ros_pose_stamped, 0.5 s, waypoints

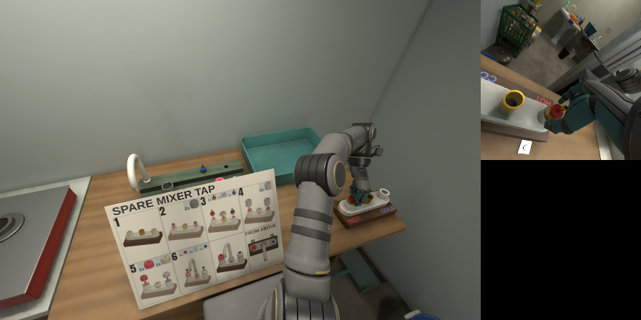R 298 -358 101, 1 -1 -100, -92 38 -1, 25, tips 14 14 105, 13 66 105, 5 37 58. Base. Camera 19 133 657, 70 -22 -68, -30 -95 0
pose: {position: {x: 0.2980, y: -0.3579, z: 0.1010}, orientation: {x: -0.557, y: 0.831, z: -0.004, w: 0.000}}
gripper: {position: 0.0247}
thumb: {thumb_x: 0.0144, thumb_y: 0.0141, thumb_z: 0.1048}
index: {index_x: 0.0128, index_y: 0.0657, index_z: 0.1047}
middle: {middle_x: 0.0054, middle_y: 0.0371, middle_z: 0.0583}
base: {forward: 0.0000, left: 0.0000, turn_left: 0.000}

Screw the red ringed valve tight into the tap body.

pose: {position: {x: 0.2988, y: -0.3571, z: 0.1011}, orientation: {x: -0.914, y: 0.406, z: -0.007, w: -0.001}}
gripper: {position: 0.0255}
thumb: {thumb_x: 0.0128, thumb_y: 0.0136, thumb_z: 0.1040}
index: {index_x: 0.0123, index_y: 0.0653, index_z: 0.1049}
middle: {middle_x: 0.0055, middle_y: 0.0371, middle_z: 0.0617}
base: {forward: 0.0000, left: -0.0008, turn_left: 0.000}
